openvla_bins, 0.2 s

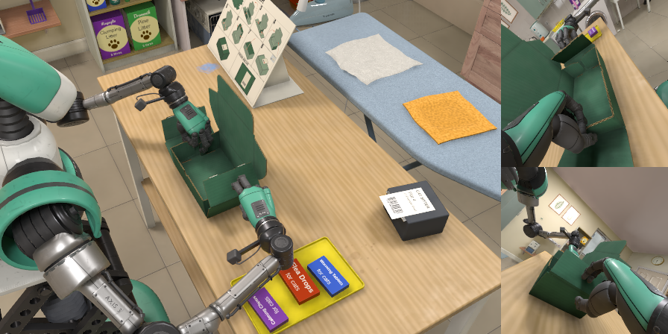R -25 82 1248, -26 -5 96, -27 -96 -12, 38, tips 15 28 124, 21 80 125, 4 81 125, -9 35 64, -20 35 59. L -161 -55 1436, 7 70 71, -71 -46 53, 11, tips 18 -20 125, 18 -26 92, 5 -64 125, -13 -62 122, -14 -45 100. Base. Camera 1026, -3 -70 -71

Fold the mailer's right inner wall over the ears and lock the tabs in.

118 114 140 125 123 120 102 128 128 128 128 129 129 128 128 128 128 128 128 128 128 128 128 128 128 128 128 128 0 128 128 128 128 123 133 128 129 128 128 128 128 129 127 127 128 128 128
